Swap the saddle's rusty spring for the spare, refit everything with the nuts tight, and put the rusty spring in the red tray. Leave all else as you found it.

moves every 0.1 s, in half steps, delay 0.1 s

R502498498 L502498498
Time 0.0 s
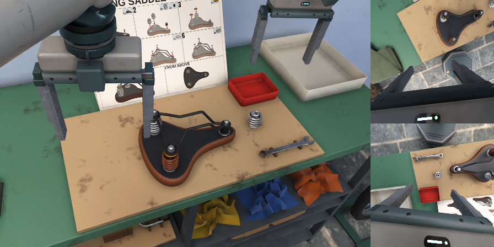C547 R567616412500600500401500490128e637562366 L474606337500600500599500510128e446541256

B501504505
B502516519
B502530537
B503543552
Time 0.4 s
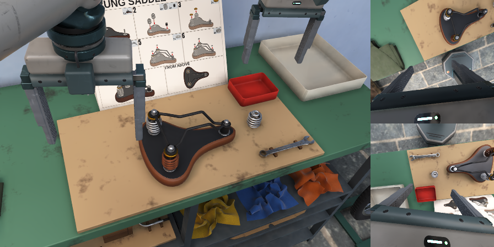C547 R553616411499600500401499484128e624562368 L464605331499600500599501516128e439541248

B504550560
B504551561
B503546556
B502536545
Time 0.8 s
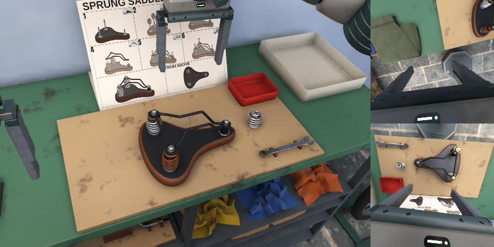C547 R505616401501600500405501469128e590562370 L430606308501600500595499531128e423542226

B501523529
hold
hold
hold
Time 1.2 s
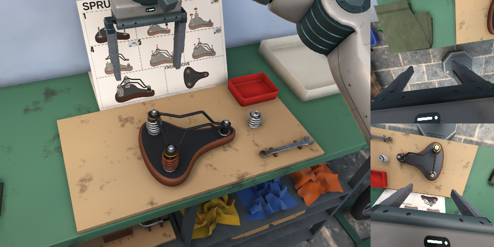C547 R488615394501600500408501462128e569562369 L419606295501600500593499538128e416541211

hold
hold
hold
hold
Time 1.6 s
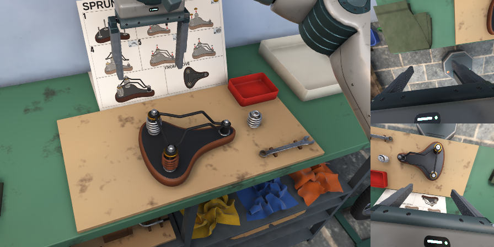C547 R488616394500600500408500462128e568562369 L419606296500600500592500538128e416542211

hold
hold
hold
hold
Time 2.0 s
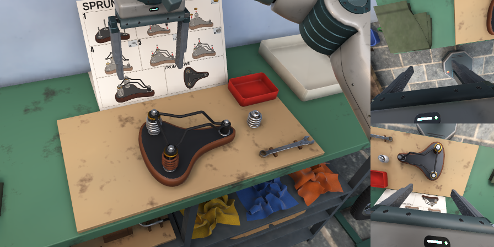C547 R488616394500600500407500462128e569562369 L420605296500600500593500538128e416541211

R522506497498516504460
R548514499495534510460
R584526499491560515465
R608534499487578519500
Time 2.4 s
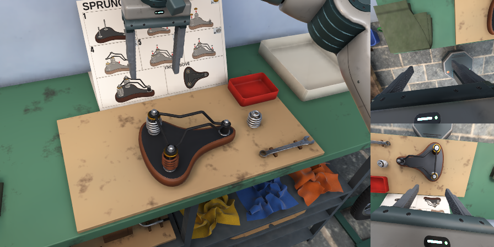C547 R492617394497600499404497473085e573562371 L419606296500600500593500538128e415541211

R622538498481590519500e672512537
R627540496477594519500
R627542494473594516500
R627542494469594516500
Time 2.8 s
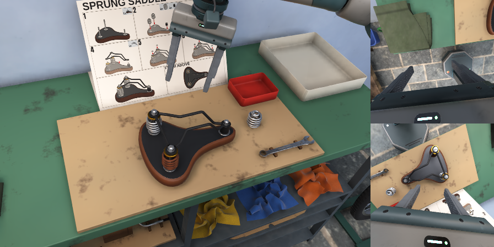C547 R512624394484598494405486526081e602563378 L420606296500600500593500538128e415542211

R627544494465592516500e669538495
R627544496463592514500
R619550494461586512500
R601560492461578510500
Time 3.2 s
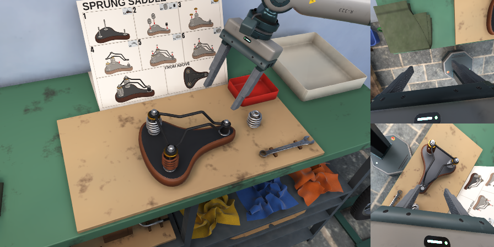C547 R534632393469594488435488575081e633569377 L420605296500600500593500538128e415542211

R561568490472556506500
R521570487484532503500
R495558488e502522506
R489542491e490510507
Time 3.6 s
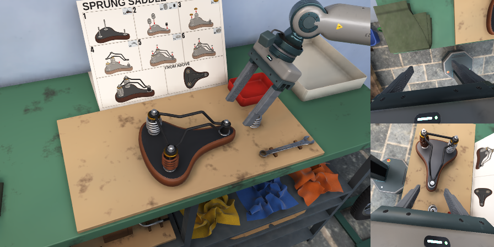C547 R543645392461591485462500593081e650579374 L420605296500600500593500538128e415541211

R492520493
R498508496500500500500
hold
hold
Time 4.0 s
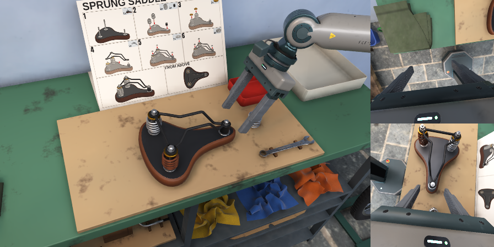C547 R542648391461591484462500593081e649579375 L420606296500600500593500538128e415542211

hold
hold
hold
R502496498
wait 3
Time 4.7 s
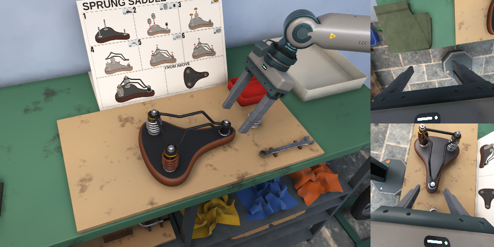C547 R542648391461591484462500593081e649579375 L420606296500600500593500538128e415542211

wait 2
L500496498
L500496498502500500500
L498494496504498500500
L494492496506498500500
L492490495508498499500
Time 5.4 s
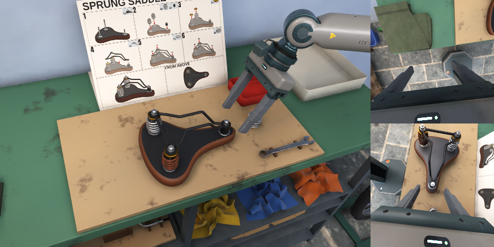C547 R542648391461591484462500593081e649579375 L420605296500600501592500538128e415542210

L490490495510498499500
L490490493510498499500
L488488493512496499500
L488486493512496499500e496520474
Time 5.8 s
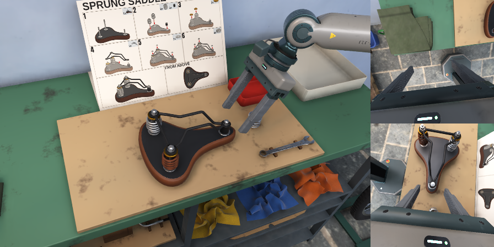C547 R542648391461591484462500593081e649579375 L418604295501600506592497539128e414545206

L486484493514496499500e496522470
L486482493516498499500e494526470
L484482495518498497500e490534467
L482482495520496497500
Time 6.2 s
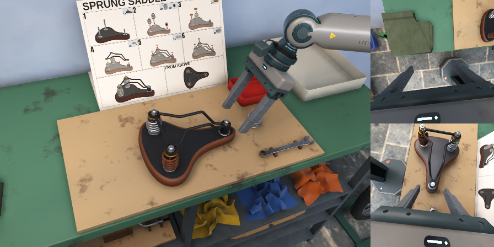C547 R542648391461591484462500593081e649579375 L415601294502599514591492541128e413549201

L482482495520496497500
L484480495520496497500
R502498498 L484480497522498497500
L484478499524498496500e486552471
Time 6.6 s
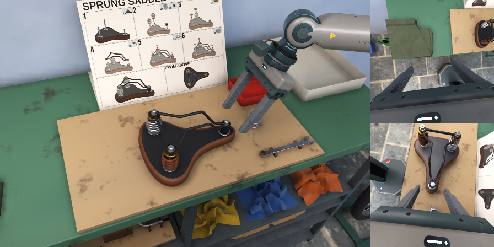C547 R542648391461591484462500593081e649579375 L412599294503596526590486541128e411557194

L484480501524498496500
L484478503524500496500
L486478505526500496500
L488476507526500496500
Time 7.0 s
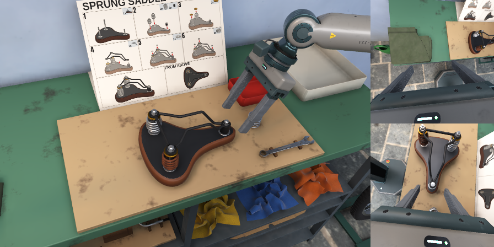C547 R542648391461591484462500593081e649579375 L409595294506591540589477539128e408568189

L489474509526502496500e481564491
L491472513528502498500
L493468518528504498500
L497466522528504496500
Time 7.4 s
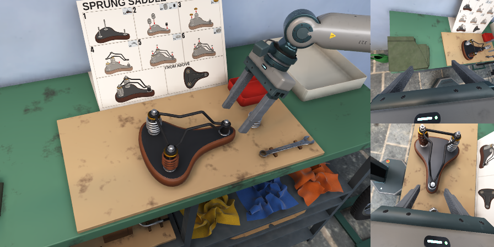C547 R542648391461591484462500593081e649579375 L406591296509583554589468534128e404580187

L498464524528506496500
L502462528530506496500
L506458530530508498500
L510456535530510500500e471560544
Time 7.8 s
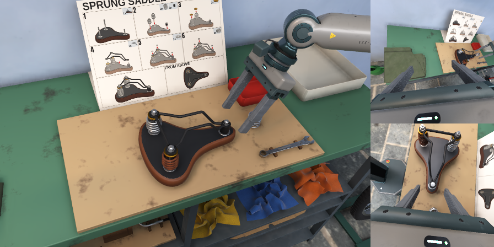C547 R542648391461591484462500593081e649579375 L405585300513572568589461525128e400592190

L513454541530512502500e472556554
L517454547530514504500e470556568
Re496500502 L518456557528514508500e469548578
L524458568527518512500e472544590
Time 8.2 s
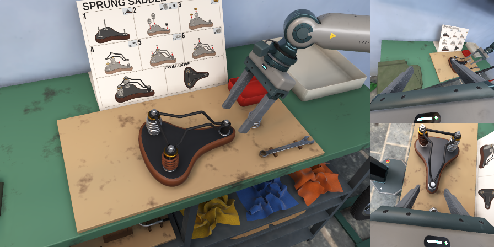C547 R542648391461591484462500593081e649579375 L407577309518558580590458510128e394604202

Re496500502 L529460582527520520500e471534604
L536466599524524528500e472526618
Re498498500 L545472613522528535500e478514631
L556480626519534541500e483504639
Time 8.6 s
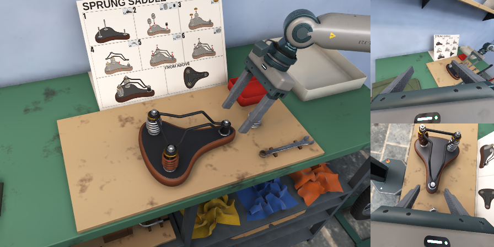C547 R542648391461591484462500593081e649579375 L411572321522549585594466495128e391608216

Re498500500 L566488630515540547500e493492644
Re498498500 L574498629511546551500e501482646
Re498510504 L580508625507550553500e513472645
L584516620503554554500e519466642
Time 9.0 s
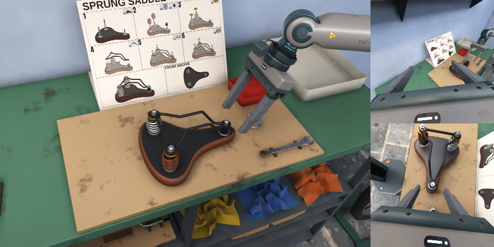C547 R542648391461591484463500593081e649578375 L421570343529548583595493471128e389607240

L589524610499558554500e527456636
L590528598497560552500e534454628
L589530586497562550500e540450621
L587528574497562548500e545446611
